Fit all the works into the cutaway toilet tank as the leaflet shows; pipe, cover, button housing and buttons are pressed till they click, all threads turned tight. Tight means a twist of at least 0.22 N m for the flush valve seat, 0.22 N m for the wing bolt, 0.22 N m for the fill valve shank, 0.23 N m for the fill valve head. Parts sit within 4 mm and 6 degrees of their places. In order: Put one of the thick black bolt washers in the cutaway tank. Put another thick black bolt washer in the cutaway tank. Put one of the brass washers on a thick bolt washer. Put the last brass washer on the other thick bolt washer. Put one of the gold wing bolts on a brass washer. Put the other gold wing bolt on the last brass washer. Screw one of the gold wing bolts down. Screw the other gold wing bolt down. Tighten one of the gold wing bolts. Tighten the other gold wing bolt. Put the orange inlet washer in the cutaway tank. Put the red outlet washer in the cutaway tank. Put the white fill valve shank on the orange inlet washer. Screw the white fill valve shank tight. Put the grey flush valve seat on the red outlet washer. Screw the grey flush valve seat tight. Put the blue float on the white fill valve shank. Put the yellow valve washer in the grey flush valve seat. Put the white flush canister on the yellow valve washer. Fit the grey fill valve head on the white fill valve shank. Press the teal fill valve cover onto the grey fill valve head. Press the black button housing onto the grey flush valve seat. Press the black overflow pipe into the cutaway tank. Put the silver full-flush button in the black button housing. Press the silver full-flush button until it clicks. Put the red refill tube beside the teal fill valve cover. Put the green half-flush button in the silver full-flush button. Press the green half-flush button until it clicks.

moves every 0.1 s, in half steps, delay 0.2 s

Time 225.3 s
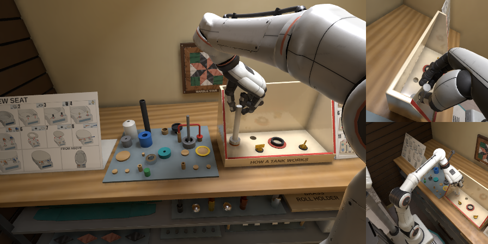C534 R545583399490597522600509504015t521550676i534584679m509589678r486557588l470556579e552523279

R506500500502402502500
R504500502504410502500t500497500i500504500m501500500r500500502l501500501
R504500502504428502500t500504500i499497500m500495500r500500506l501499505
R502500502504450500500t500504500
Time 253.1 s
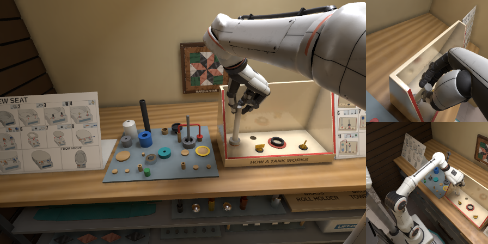C534 R544584399487597519596508526008t515555675i534578676m508591679r485561580l469559572e553522276

R502500498500490500500
Rt518531487m499474488
hold
R502500498500502502500t518531486
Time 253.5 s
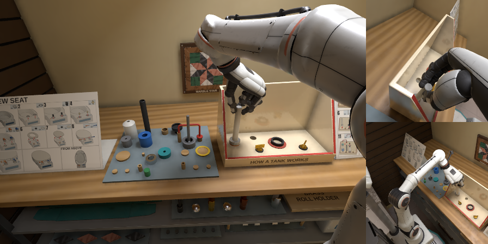C534 R544584399488597520598508521007t515556675i534578676m508591679r485561580l469559572e553522277

hold
R504500496500506502500
R509500493498514502500t519531487
R513500491496520504500
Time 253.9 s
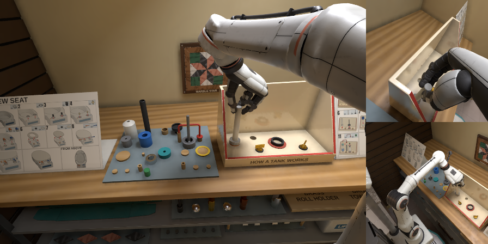C534 R544584399488597520597508521007t515556675i534578676m509591679r485561580l469559572e553522276

Rt520531486i497492496
Rt510531487m498479491
hold
hold
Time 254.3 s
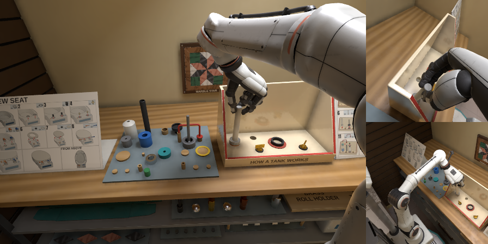C534 R544584399488597520599510514007t514555675i534577675m509591679r485561580l469559572e552523278

R502500498500500500500
hold
hold
hold
R502502498500500500500
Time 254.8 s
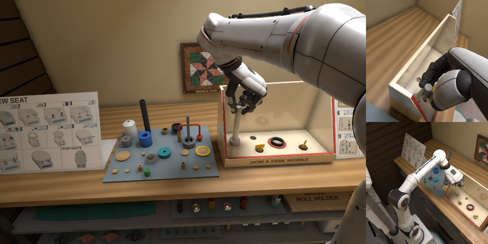C534 R544584399488597520598509515007t513556674i533577675m509592679r485561580l469559572e552523279

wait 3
R502502500500500500500
hold
hold
Rr501500500
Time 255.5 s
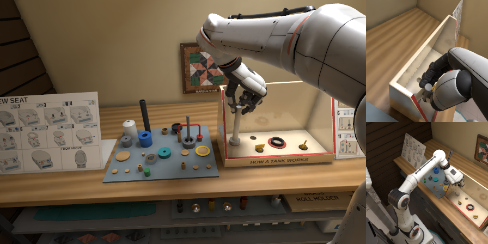C534 R544584399488597520598508516007t513556674i533578675m509592679r486561580l469559572e552523279

Rt511527489m499480492r501501499l499500500
R506502496500504502500t505513496i499497499m500491497r501500500
R511502491500508504500t500499500i500501500m501500500
R513502489498494504500m500501500
R511502491498472502500t500499500i500503500m500502500
R511502493500446500500t500499499i500504500m499503500
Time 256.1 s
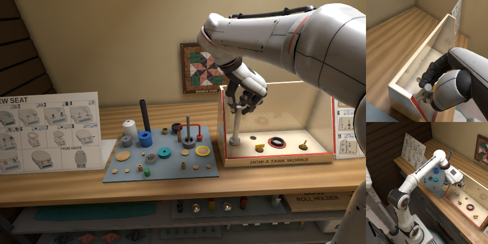C534 R544584399487597520598510517011t513553675i534577675m509593679r487561580l468559572e552523278

R511502493500424500500t500499499i500505500m500504500r499500500l501500500
R510500495502418502500t500500499m500501500
R506500500502426502500t508497502i499508503m500496499r499498507l502498506
R504500502502444500500t508496502m500493499r500497514l502496513
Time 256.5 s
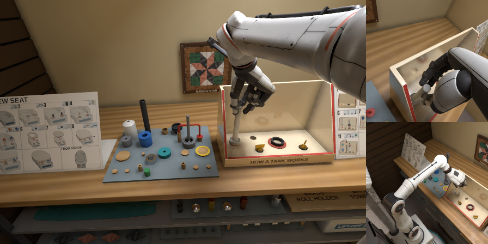C534 R545584398479597509578511562019t513550675i534584676m509596679r486560580l468559572e555522266

R502500502502462500500m500493499
R500500500504478502500i500502500m500494499r500499507
R502500498502490502500m500495500
R502500498502496500500m500495500
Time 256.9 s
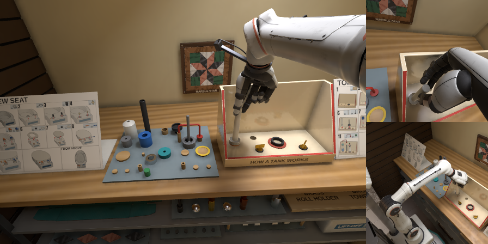C534 R546584398477597503555511583021t521546677i533590678m509588678r486557593l470555585e555523263

Rt500501500i500499500m500499500
R500502500t502517495i499491497m500494496r500500498l500501498
Rt503531489i498484495m499487493r500500496l501500496
Rt504536485i498483494m499483492r500500496l501501496
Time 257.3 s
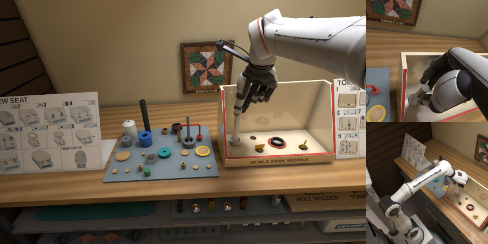C534 R546584398477597503553510584016t522549676i533588677m509585678r486557593l470556584e555523263

Rt504533486i498488496m499483492r500500496l501501496
Rt505535485i498487496m499482492r500500496l501501496
R500502500498510500500m499482491r500501496
R500502500498524500500i498487495r500501496l500501497
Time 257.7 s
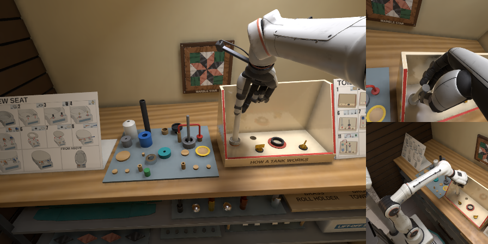C534 R546584398478597503553509584012t521551675i533584676m508585677r486557588l470557579e555523262

R500502498500534500500r500501496l500501497
R500502498500536500500
R502502498498534500500r499501496l500501497
R502502500498534500500
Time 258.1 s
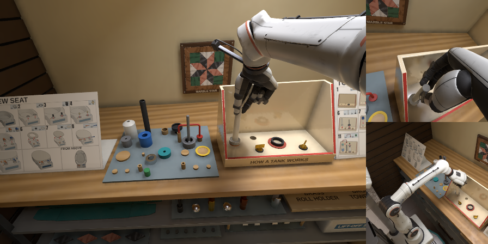C534 R545584398479597509570509571011t518552675i533584676m508586677r486558583l470558575e556523263

R502502500498536500500
R502502498498536500500t511533486m500480491r500502499l500501499
R502502498496536500500
R504502498496536500500
